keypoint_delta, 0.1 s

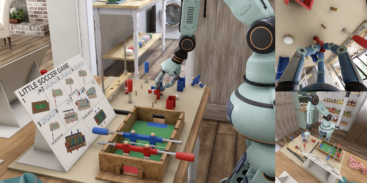R 95 582 1444, -45 88 15, -84 -48 27, 11, tips 0 -10 147, 13 7 147, -14 8 147. Base. Camera 661, -1 39 92, 100 2 0

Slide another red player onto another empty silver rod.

R500500500489495503509506497t500509495i489494494m512493494 B500500500
